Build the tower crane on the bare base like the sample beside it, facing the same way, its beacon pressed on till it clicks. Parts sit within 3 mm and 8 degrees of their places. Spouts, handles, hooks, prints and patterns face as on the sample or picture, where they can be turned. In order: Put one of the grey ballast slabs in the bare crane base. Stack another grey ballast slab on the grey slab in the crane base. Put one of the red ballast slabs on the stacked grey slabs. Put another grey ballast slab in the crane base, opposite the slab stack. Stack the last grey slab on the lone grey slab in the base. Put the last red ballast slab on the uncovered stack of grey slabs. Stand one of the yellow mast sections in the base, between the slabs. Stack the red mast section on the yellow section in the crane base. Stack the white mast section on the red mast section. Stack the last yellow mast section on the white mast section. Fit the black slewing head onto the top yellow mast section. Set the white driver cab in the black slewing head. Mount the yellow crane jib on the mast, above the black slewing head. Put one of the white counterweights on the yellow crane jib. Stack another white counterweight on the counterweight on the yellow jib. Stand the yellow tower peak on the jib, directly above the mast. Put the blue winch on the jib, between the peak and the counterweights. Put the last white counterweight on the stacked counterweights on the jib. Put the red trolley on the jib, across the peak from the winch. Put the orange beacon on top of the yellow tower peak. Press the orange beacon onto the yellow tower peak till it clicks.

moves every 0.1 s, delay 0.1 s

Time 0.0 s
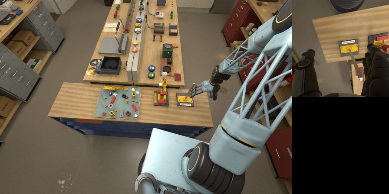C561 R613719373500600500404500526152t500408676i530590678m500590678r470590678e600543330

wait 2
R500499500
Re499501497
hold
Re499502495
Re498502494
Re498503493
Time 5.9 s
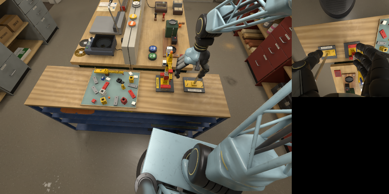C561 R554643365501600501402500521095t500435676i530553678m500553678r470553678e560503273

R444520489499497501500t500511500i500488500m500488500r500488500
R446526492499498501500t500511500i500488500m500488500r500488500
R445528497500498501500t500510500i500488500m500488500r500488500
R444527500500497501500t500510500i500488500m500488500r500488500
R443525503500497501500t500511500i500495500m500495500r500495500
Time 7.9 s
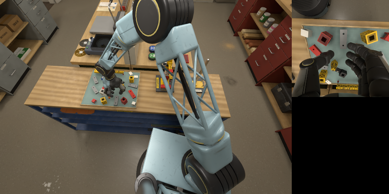C561 R443703370501600499400501507037t500469676i530529678m500529678r470529678e508547331

R500509501
hold
hold
hold
R501500500
hold
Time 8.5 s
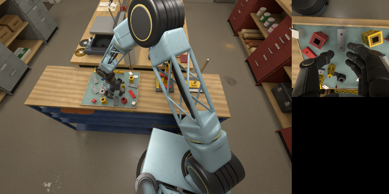C561 R442709371500600500400500507037t500469676i530529678m500529678r470529678e505550333

R501500500
hold
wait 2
R498504501500497501500
R497509503500495501500
R498513503
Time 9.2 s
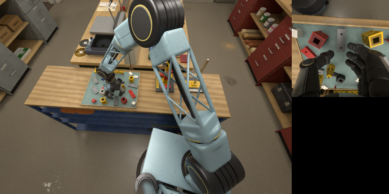C561 R441710371500600500400500504037t500469676i530529678m500529678r470529678e505551334

R499514501
R499512499
R500508500t500501500i500499500m500499500r500499500
Rt500505500i500495500m500495500r500495500
hold
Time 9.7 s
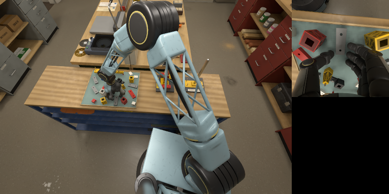C561 R441716372499600500400499503035t500469676i530528678m500528678r470528678e503555336

Ri500495500m500495500r500495500
Rt500505500i500495500m500495500r500495500
Rt500505500i500495500m500495500r500495500
Ri500495500m500495500r500495500
Rt500499500i500501500m500501500r500495500
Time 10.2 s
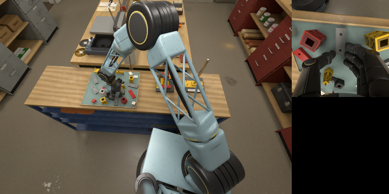C561 R441716372500600500400500503025t500474676i530522678m500522678r470520678e503555336

Ri500501500m500501500r500495500
Rr500495500
Rr500495500
Rr500495500
Rr500495500
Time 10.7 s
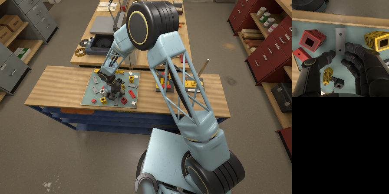C561 R441716372499600500400499503027t500473676i530523678m500523678r470513678e503555336

Rr500495500
Rr500495500
Rt500504499i500498499m500497499r500499499
Rt500510497i500494498m500494498r500498498
Rt500516495i500491497m500491497r500495497
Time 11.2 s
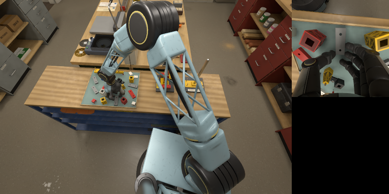C561 R441716372499600500400499503025t500474676i530522678m500522678r470508677e503555336

Rt500516494m500491497
R500493500i500492498m500490497r500495498
R500484500t500514495i500491498m500489497
R503470501
R508458504i500491497m500488496
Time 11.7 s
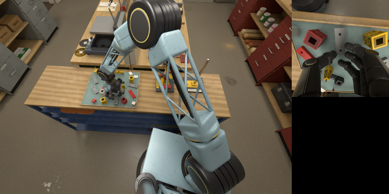C561 R441711372499600500400499502023t500477675i530521678m500523678r470503675e504553335

R516452510
R524451516
R532455522
R537460527
R540465530
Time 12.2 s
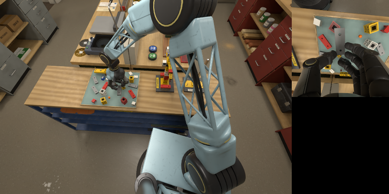C561 R455684382499600500400499502023t500477675i530521678m500523678r470502675e523537329

R541468532
R541469533
R541469534
R540469534
R540469534
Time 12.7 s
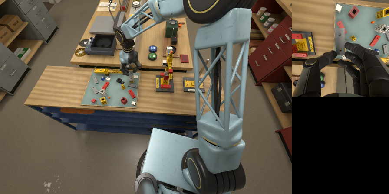C561 R478667400499600500400499502023t500477675i530521678m500523678r470502675e540531328

R540469534
R541469534
R542470533
R543470532
R544471530
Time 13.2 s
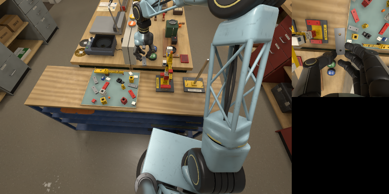C561 R498652417499600500400499502023t500477675i530521678m500523678r470502675e550530327

R545473529
R548475526
R551477523
R554480518
R557485513500501499500
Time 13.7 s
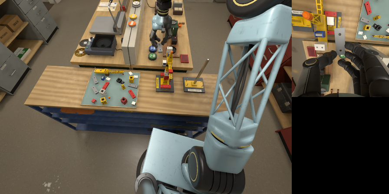C561 R528637432499600500400499502023t500477675i530521678m500523678r470502675e563530328

R558493504500502499500
R557501494500502499500
R555512486500502499500
R552521481500503498500
R546531478500503498500
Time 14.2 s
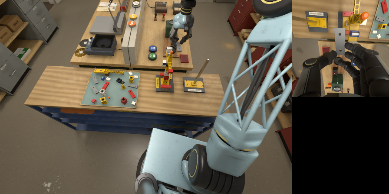C561 R558640428501600500400501507023t500477675i530521678m500523678r470502675e575527322

R540538476499502498500
R534545477499502498500t500512496i500490496m500487496
R528549480500503499500
R522553483500503499500
R517555485500502498500
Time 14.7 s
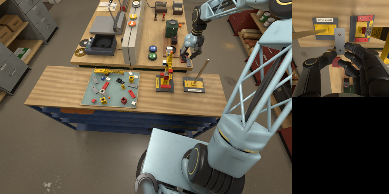C561 R576665417503600500401503511023t500477675i530520678m500523678r470502675e582529323

R513558489500502498500
R509557491500502499500
R505552494500502499500
R503544497
R501533499
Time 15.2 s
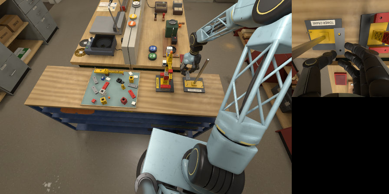C561 R580693412505600499401505515023t500477675i530520678m500523678r470502675e584538332

R501522499
R500510499
R499502499
hold
hold
hold
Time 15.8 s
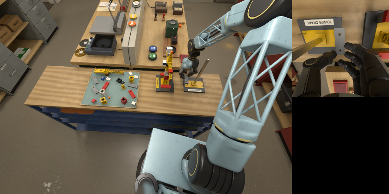C561 R581701412505600499401505515023t500477675i530520678m500523678r470502675e584544337

hold
hold
R499499500
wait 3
R504501500
R507503499
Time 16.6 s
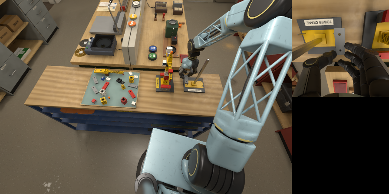C561 R581701412505600499401505515023t500477675i530520678m500523678r470502675e584544337

R511504499499501501500
R512504499
R508504500
R503504500
R500504500
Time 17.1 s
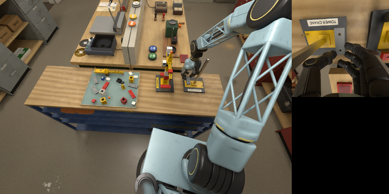C561 R585703412504600499401504516023t500477675i530520678m500523678r470502675e587546338

R500505500
R500506500
R500507500
R500510500
R500512499
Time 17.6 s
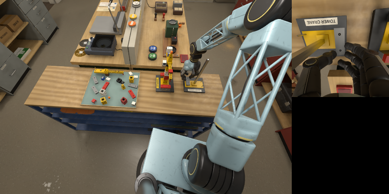C561 R585707412504600499401505515023t500477675i530520678m500523678r470502675e587548340

R500513500
R500513500
R500510500
R500505500
hold
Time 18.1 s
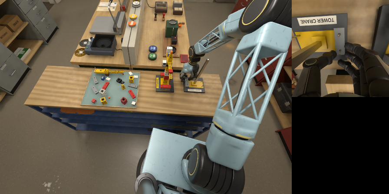C561 R585713412504600499401505516023t500477675i530520677m500522678r470502675e587551343

Ri500492497
hold
hold
R500501500t500507498i500496499m500494498
Rt500499500i500499500m500499500
Ri500501500m500501500r500501500
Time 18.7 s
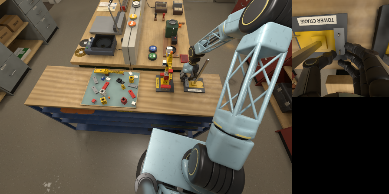C561 R585713412504600499401504516024t500476676i530520677m500523678r470502675e587552343

hold
Rt500500499i500501500m500501500r500502500
Rt500499500i500502500m500501500r500502500
Rt500495500i500506500m500505500r500506501
Rt500491500i500508500m500509500r500515502
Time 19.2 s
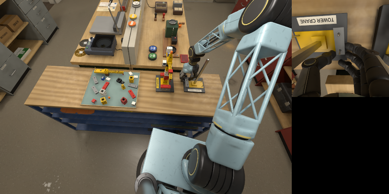C561 R585713412504600498401505516027t500474675i530522678m500525678r470504674e587552343

Ri500506500m500506500r500519503
Rt500496500m500502499r500519502
Rt500500501m500498500r500513502
Rt500502500
R500496500
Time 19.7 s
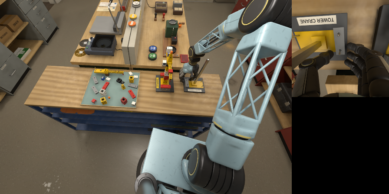C561 R585713412504600498401505516039t500467676i530528678m500530678r470527678e587552343

R500490500r500502500
R499485502t500501500
R498482508
R496476517
R493467526500499500500
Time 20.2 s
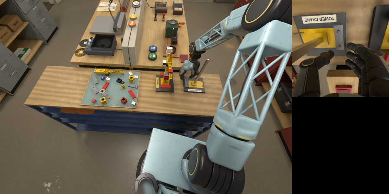C561 R584704416504600499401505515037t500469676i530528678m500529678r470529678e587548340

R489459534500498500500
R485456538500497500500
R481456539500496501500
R477456538500495501500
R472459535500495500500
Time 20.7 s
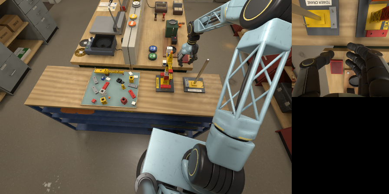C561 R577683434504600499401504510037t500469676i530528678m500529678r470529678e584547340

R465462532500494500500
R458467527500493500500
R454474519500493500500
R448484509501494500500
R442493501501494501500
